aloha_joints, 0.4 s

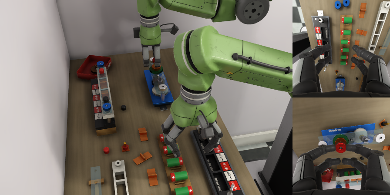R joints 7 -7 24 90 129 136 37, 444 -244 106, 0 0 -100, 10 99 0, 18, tips 19 -18 130, 18 17 131, -18 9 128, -18 -9 128. L joints -5 -22 50 82 125 142 -50, 426 165 150, 0 0 -100, 100 0 0, 55, tips 18 36 146, 18 -36 146, -18 -36 147, -18 36 146. Torso joints 834. Base. Camera 587 585 683, -11 -74 -66, -98 17 -3
[-0.095, -0.390, 0.879, 1.426, 2.177, 2.472, -0.870, 0.44, 0.018, 0.036, 0.146, 0.018, -0.036, 0.146, -0.018, -0.036, 0.147, -0.018, 0.036, 0.146, 0.128, -0.125, 0.420, 1.574, 2.249, 2.379, 0.651, 0.15, 0.019, -0.018, 0.130, 0.018, 0.017, 0.131, -0.018, 0.009, 0.128, -0.018, -0.009, 0.128, 0.834, 0.000, 0.000, 0.000]

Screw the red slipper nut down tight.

[-0.095, -0.391, 0.880, 1.426, 2.176, 2.473, -0.871, 0.44, 0.018, 0.035, 0.146, 0.018, -0.036, 0.147, -0.018, -0.036, 0.147, -0.018, 0.036, 0.147, 0.170, -0.098, 0.323, 1.662, 2.224, 2.416, 1.509, 0.02, 0.019, -0.013, 0.129, 0.018, 0.008, 0.127, -0.018, 0.008, 0.127, -0.018, -0.008, 0.127, 0.834, 0.000, 0.000, 0.000]
